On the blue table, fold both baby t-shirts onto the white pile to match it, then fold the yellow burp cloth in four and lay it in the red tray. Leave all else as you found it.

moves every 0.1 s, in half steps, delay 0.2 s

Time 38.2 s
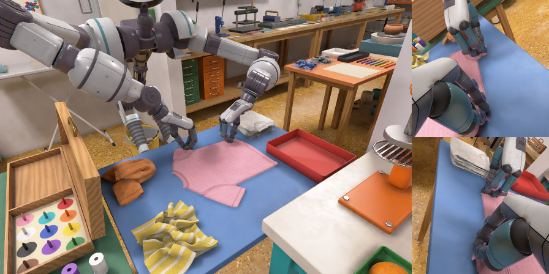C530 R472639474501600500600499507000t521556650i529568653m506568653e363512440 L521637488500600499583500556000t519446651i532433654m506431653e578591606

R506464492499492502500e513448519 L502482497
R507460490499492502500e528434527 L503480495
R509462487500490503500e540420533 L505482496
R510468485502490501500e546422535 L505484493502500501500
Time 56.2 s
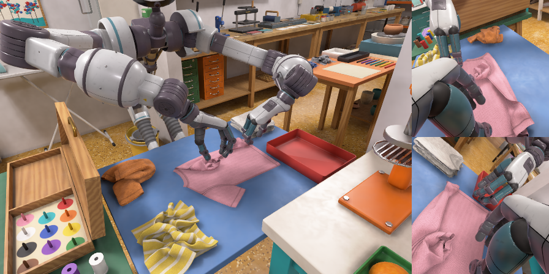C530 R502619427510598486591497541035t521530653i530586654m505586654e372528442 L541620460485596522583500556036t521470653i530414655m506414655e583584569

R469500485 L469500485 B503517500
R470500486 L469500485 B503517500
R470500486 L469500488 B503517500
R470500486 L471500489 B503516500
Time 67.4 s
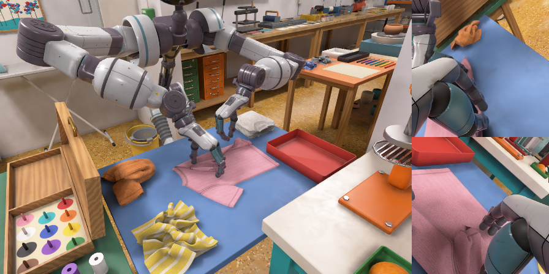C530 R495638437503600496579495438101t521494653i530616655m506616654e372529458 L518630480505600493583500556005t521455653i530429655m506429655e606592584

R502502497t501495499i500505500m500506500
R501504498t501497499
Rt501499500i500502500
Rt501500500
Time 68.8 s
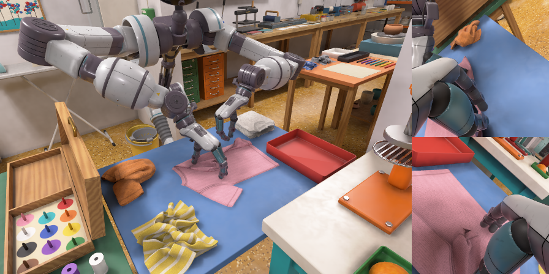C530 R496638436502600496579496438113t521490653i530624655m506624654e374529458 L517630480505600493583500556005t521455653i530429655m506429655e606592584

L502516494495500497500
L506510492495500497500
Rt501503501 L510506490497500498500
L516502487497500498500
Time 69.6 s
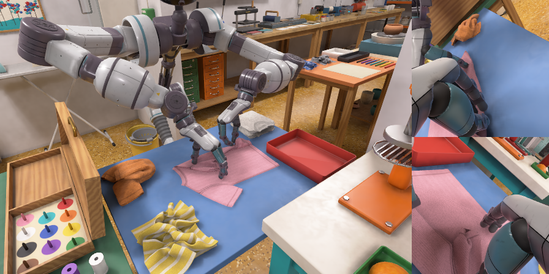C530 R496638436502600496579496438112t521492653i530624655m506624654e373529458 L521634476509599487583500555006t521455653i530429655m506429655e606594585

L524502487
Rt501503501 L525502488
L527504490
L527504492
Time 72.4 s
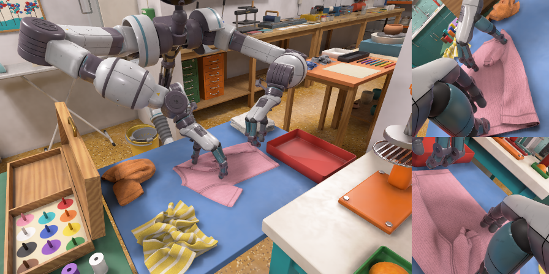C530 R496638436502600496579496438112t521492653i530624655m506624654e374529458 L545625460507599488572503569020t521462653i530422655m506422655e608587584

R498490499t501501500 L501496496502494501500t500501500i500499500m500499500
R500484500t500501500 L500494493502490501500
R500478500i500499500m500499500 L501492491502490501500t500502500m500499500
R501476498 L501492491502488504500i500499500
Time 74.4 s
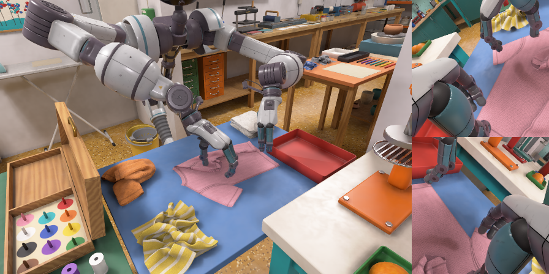C530 R504627421502600497582497443074t522510653i530604654m506606654e383517458 L549623450503600496519503598027t521466653i530418655m506418655e605588578

R511504474500496500500t500505500i500495500m500495500 L506508487500474500500e492500487
R512504476t500504500i500495500m500495500 L505508486500476500500
R512502479500498500500t500505500i500496500m500495500 L504508488502478501500
R512504479502498501500i500496500m500495500 L504510488502478501500
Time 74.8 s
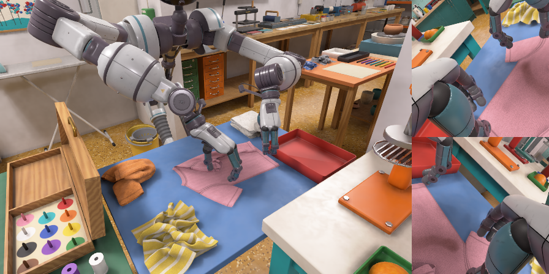C530 R507627415501600498583498445061t522516653i530597654m506599654e389516457 L550624447503600498497502600027t521466653i530418655m506418655e603588575

R512504479502498501500t500504500i500496500m500495500 L506510487500478500500
R509506480500498500500t500504500i500496500m500495500 L504510488500478500500
R508506481500498500500t500504500i500496500m500495500 L502510490502480501500
R509504484501498498500t500504500i500496500m500495500 L501510491502482501500
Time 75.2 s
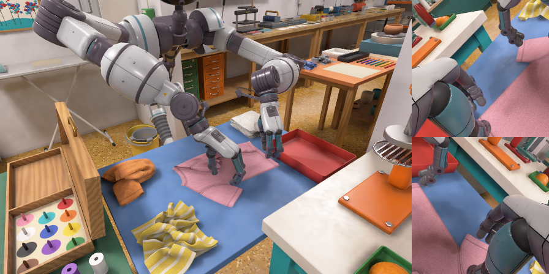C530 R509628410501600499584499446050t522521653i529592654m506593654e393515456 L551626444501600499481501598027t521466653i530418655m506418655e601590571

R509506487501498498500t499504500i500496500m500495500 L504510491500482500500
R506506487500498500500t499504500i500497500 L503508492500484500500
R506506487t500504500i500497500m500497500 L503508492500486500500
R505504489500498500500t500504500 L502508494500488500500
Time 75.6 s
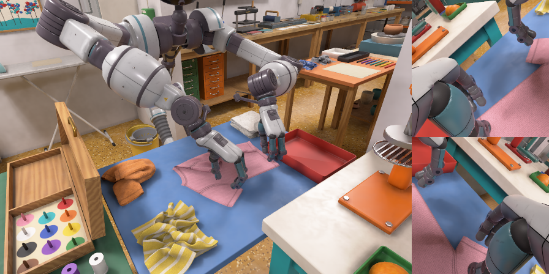C530 R511629407501600500585499447040t521526653i529587654m506586654e396517455 L552628442500600500468500595027t521466653i530418655m506418655e598592568

R503506492t500502500i501500500 L502506494500490500500e497496490
Rt501510498i500495499m500497499 Le499494492
R501500498t500501500i500500501m499500500
Rt500503500i500499500m500499500
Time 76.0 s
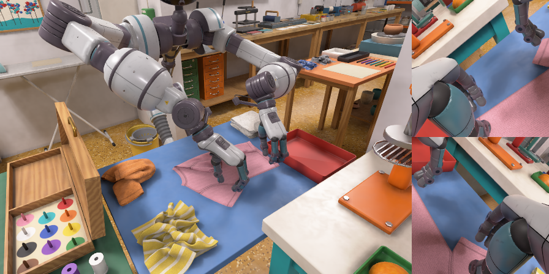C530 R512630405501600500586499448034t521530653i530585654m506584654e397519454 L552630441500600500460500592027t521466653i530418655m506418655e597593566

Rt500508498i500495499m500497499
R500502500t500499500i500501500m500501500 L500504500
R501514498 L503514500502496501500
R501524498502500501500i500504501e503526492 L506524499502492501500
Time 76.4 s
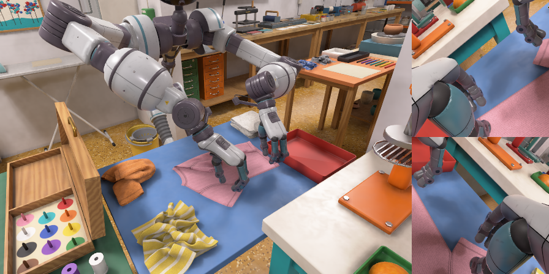C530 R512630405501600500586499448023t522537652i530581654m506582654e397519454 L552630441500600500460500592027t521466653i530418655m506418655e597592566

R502530497e497538490 L507528497500490500500
R502528497e500528493 L508528496500490500500
R503516500500500500500e502512497 L504516498
Re501506498
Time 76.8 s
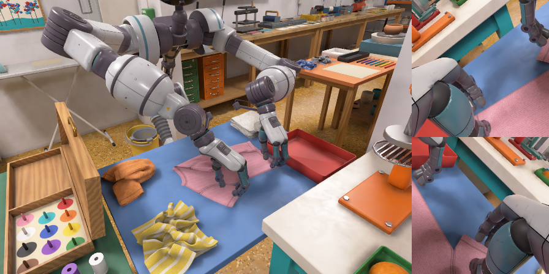C530 R512635404500600500586500448031t522532653i530584655m506584654e398523453 L553634440499600500455500589027t521466653i530418655m506418655e596595566

hold
hold
R498500499
R498504499 L501504498
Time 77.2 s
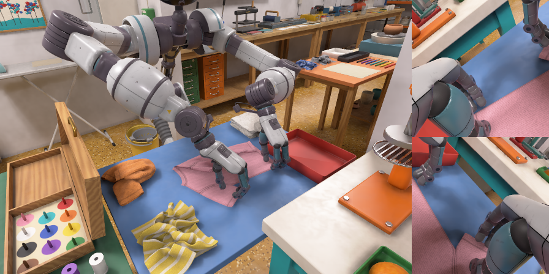C530 R512636405500600500586500448031t522532653i530584655m506584654e398525453 L554636440499600500453499589027t521466653i530418655m506418655e595596566

R500506500 L500506500
R502506501 L500506500
R500506500 L500506500
R500506500 L500506500
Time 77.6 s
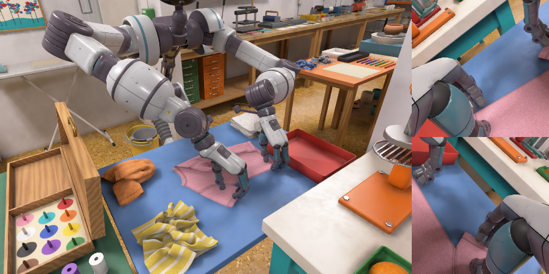C530 R512637404500600500586500448031t522532653i530584655m506584654e398525453 L554637440499600500454499589027t521466653i530418655m506418655e595596566

R500506500 L500506500
R500506500 L500506500
R500508500
R501508498 Lt500501501
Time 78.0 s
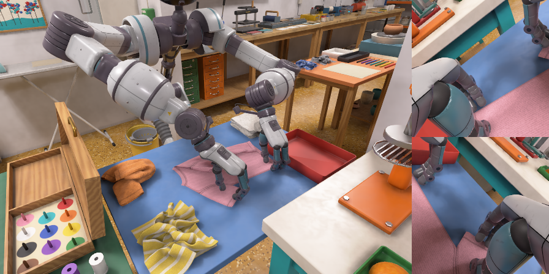C530 R512638405500600500586500448031t522532653i530584655m506584654e398526452 L554637440499600500454499589027t521466653i530418655m506418655e595596566

R500508500 L500508500
R498508499
R498508499
Rt500500501m500500501 Lt501502500
Lt501503500
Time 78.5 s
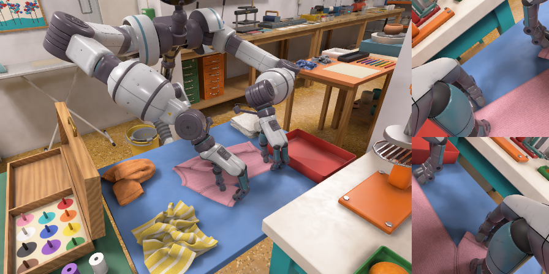C530 R512639405501600500586500448031t522532653i530584654m506584654e399526452 L554637440499600500454499589026t521465653i530418655m506418655e595596566

Ri500499500 Lt501500500i500502500m500501500
R497508500t500505499i500497500m500499500 L500506503
R494508501t501515496i500491498m500495498 L499506504m500502500
R493508503t502525492i500485495m500492497 L498508503t500499500i500502500
R492508504t503530489i500481493m501489496 L498508503t501490498i500508498m500505499
R493506503t503523491i500485495m501491498 L497506505t502478493i500516495m500508497
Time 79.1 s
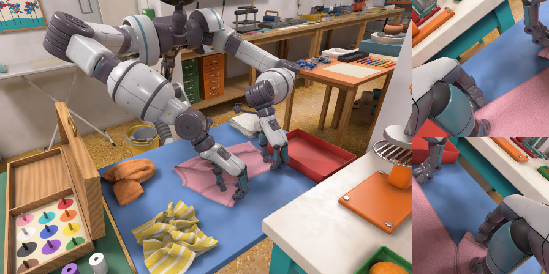C530 R512639405501600500586500448024t522537652i530581654m506582654e398526452 L554637441499600500454499589024t522464653i530420655m506419655e595597566

R493504503i500488496 L498506506t504467488i500522492m500512495
R495504504t502516493i499486495m500496499 L498504506t503473489i499517493m500510496
R495506504t503517493i499484495m500496499 L498502503i499514495
R493506503t503518493m500495499 L498504503t502480491i499516494m501504499
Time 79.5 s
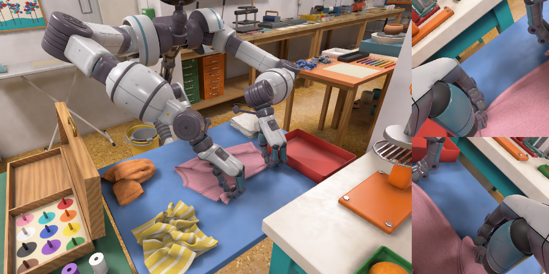C530 R511639405500600500586500448000t522554648i530572651m507571651e397526453 L553638442499600500454499589000t523448649i530431652m506428652e595597567

R493506503i500483494m500495499 L497504505t503480491i500517494m501504499
R493508503t503520491i500481493m500494498 L498506506t503479491i500518493m500505499
R493508503t503520491i499481493m500494498 L497506505m500505499
R492508504t503521491i498481493 L497506505t503479491i499519493m500506499
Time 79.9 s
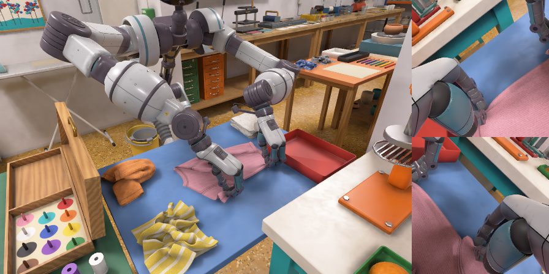C530 R510639406501600500586500448000t522555648i530572653m506569651e396526453 L552638443499600500453500589000t522446649i529431652m506433651e596597568

R490508503i498481492m500494498 L497506505t503481491
R492508501t504522490i499480492m500494498 L498506506i499519492m500507497
R492508501i500479492m500493498 L499508504t504479490i500520491
Rt505522490 Lm501507497
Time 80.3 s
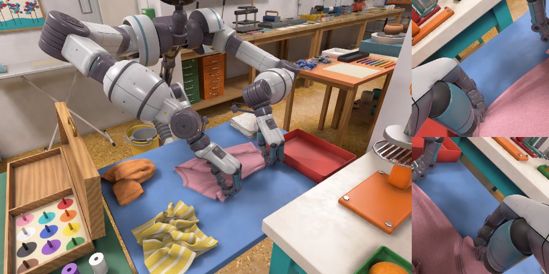C530 R509639407501600500586499448000t521555649i529571653m506569652e395526453 L552638444500600500454500589000t522443648i529432653m506434652e596598568

Rt505523489m501493497
Rt505524489i500479491m501492497 L502508501
R500508500
Ri499479491
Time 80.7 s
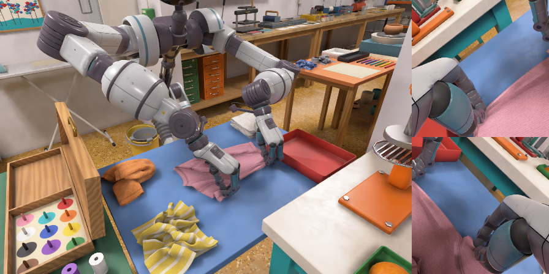C530 R508639407501600500586499448000t521555649i529570654m506568652e394526453 L551637444500600500454500589000t520444649i526432653m506435652e596598569

Rt504525489i498478491
hold
Rt505525488
Rt506526488i502477490m501492496
Ri502477490m501491496
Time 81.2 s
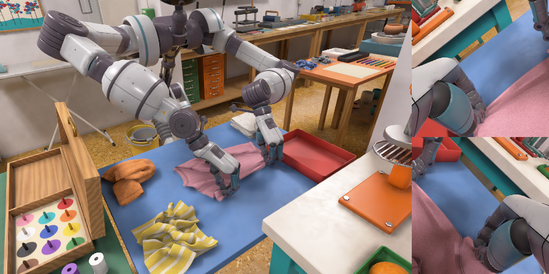C530 R508639407501600500586500448000t520555650i528570654m506567653e394526453 L551637445500600500454500589000t520444649i526432653m506435652e596598569

hold
Rt503524488i492482491
Ri494481491
Ri496479491
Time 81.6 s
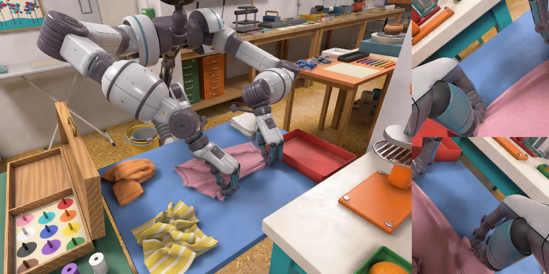C530 R508639407501600500586500448000t523557650i535566654m506566652e394526453 L551637445500600500454500589000t520444649i526432653m506435652e596598569

hold
R498500499499502502500t504524488m501490495 L502504501501500498500
R496488502497504500500 L502500501500500497500
R497476505496506499500 L502492501497502498500
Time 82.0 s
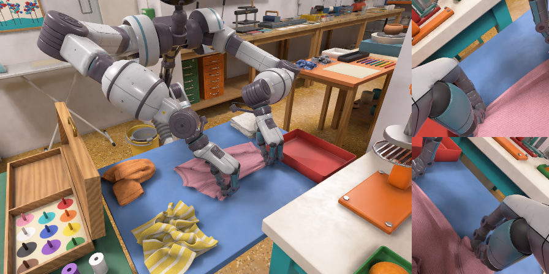C530 R508639407501600500586500448000t522558650i535566654m506567653e394526453 L551637445500600500454500589000t520444649i526432653m506435652e596598569

R495464507494506498500 L500486503495502497500i503521491
R495460511493508495500 L499482504493502495500
R491462513493510495500 L497482505493504495500
R488466516493510495500 L497482505493504495500t507478490m500505498
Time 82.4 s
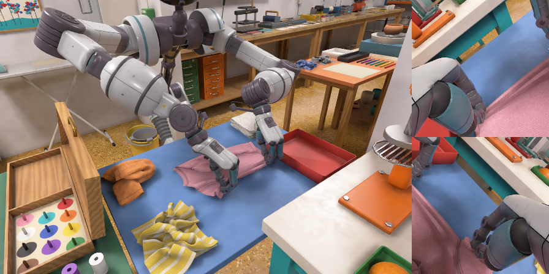C530 R507634408501600497584498445000t521558650i534565654m506567653e391523454 L552636445502600498455503589000t520444649i525432653m506435652e597597569

R489468519493512495500 L495482504493502495500
R487472525495516494500 L495484507492502494500
R489478522495514494500 L495488507493502495500t502508504i505500501m500498502
R494490513m501489495 Lt502506504i505502501m500501502
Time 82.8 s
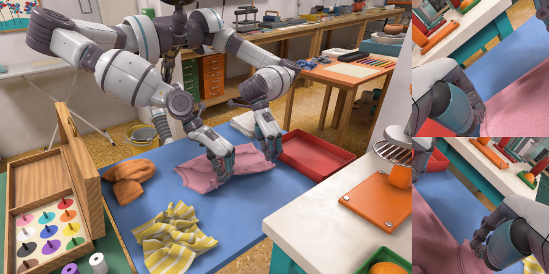C530 R505627411505600492579492439000t521558649i534565654m506567653e383523456 L551632446505600493457509590000t519443649i525432653m506436652e598597571

Lt502505504i504503501m500500502
Lt501503501i501503499m500499500
Lt502486495i499511495m500505497
L499500502t504473488i499519491m501510495
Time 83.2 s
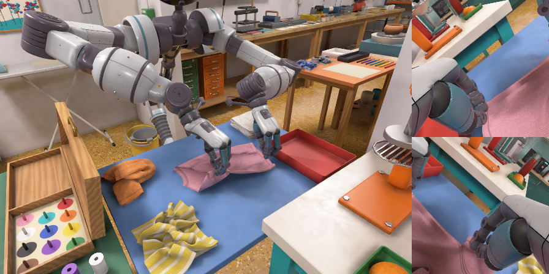C530 R504623414507599489574488434000t521559649i534563653m505567653e378524457 L550630446507599490458512590000t521448652i530432655m506435654e598597572

Lt504473488
R498496503 L501498498t503482493i499513495m500505498
R495490511497506498500 L504496491502502501500t501490496i498507497m499502499
R492484519495510494500 L506492485503504502500t500498498i498502499m499500500
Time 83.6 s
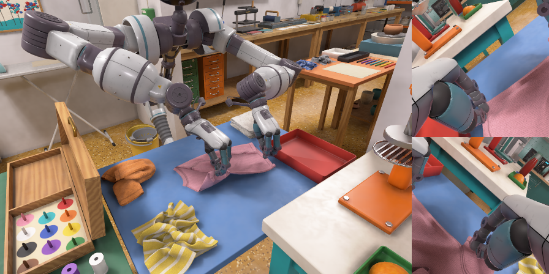C530 R504624414507599490575488434000t521559649i534563653m505567653e379524457 L550630446507599490458512590000t521446651i532435654m507438653e598597572

R489480526493512493500 L505490482503506502500t500503500i499499500m500498501
R486482530493512493500 L505490479503506502500i500499500m500498501
R485488531491514491500 L505494476505506503500t500503501i500498501m500496501
R484494533491516489500 L506496475505506503500t500506501i500496501m500494501
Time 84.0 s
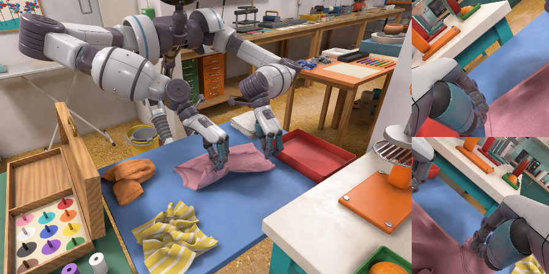C530 R503621417509599486570483431000t521559649i534563653m505567653e374526458 L552629444506599492460510591000t521448651i531434654m505438653e598596570

R482502536489518488500 L507498473505506503500t500507501i500495501m500493501
R480510539490520486500 L505498472505506503500
R480516539489522485500 L505500472505508503500m500497500
R481520538489522485500 L504500471505508503500e492486480
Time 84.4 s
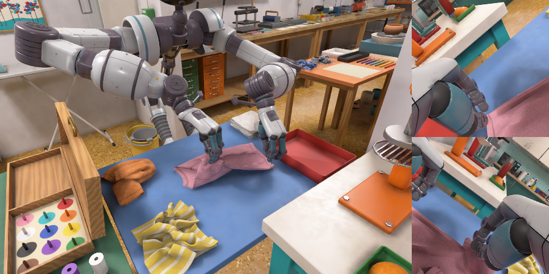C530 R499619424515596478560473424000t521559649i534563653m505568654e368532460 L553628439503600495464505593002t521453652i531430655m506432655e597594567

R484524533492520484500 L506502470505508503500e492482477
R486526530493518485500 L504502471503508502500i499501500e489490480
R488530524494516488500t505523489 L501504471502508501500t501499501
R492530519495516489500 L500506473500508500500
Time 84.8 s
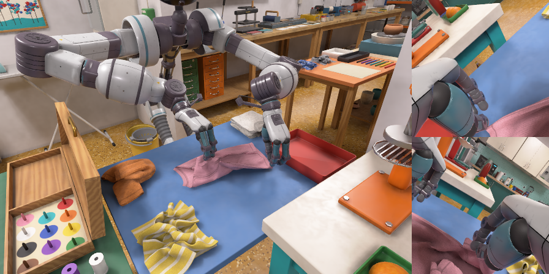C530 R496621431521593469546463419000t521559649i534563653m505568654e365540460 L553628433501600499468501595007t521456653i531428655m506429655e594591562

R492530514497514490500 L500506476500508500500i500501499
R495526511497510493500 L499506480
R498516506500506497500t505523488 L500504490497502500500
hold
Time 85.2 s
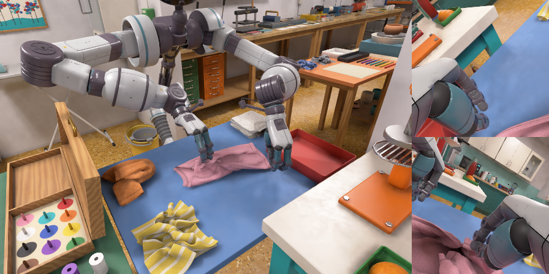C530 R494628436526589462530455416000t521560649i534563653m505568654e368546458 L554629427500600501475499597006t521455654i530429655m506429655e592590558

R500500500
L500500500500500500500
L500500500
hold
